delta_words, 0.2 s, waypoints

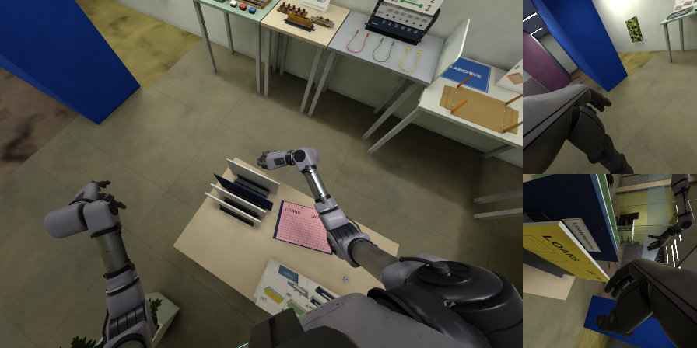R 26 771 381, -40 64 65, -85 1 -53, 40, tips 15 19 124, 23 74 126, 5 74 125, -11 40 66, -27 38 59. L -555 655 167, 1 99 15, 70 11 -70, 96, tips 15 12 123, 26 -105 124, 5 -106 125, -16 -106 122, -40 -102 103. Base. Camera 1819, 0 93 36, 100 0 0

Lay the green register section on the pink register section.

R left 1 up 1 away 2 tipaway 0t500500500i500500500r500500499l500500500 L left 1 up 1 away 2 tipaway 0t500500500 B494496509
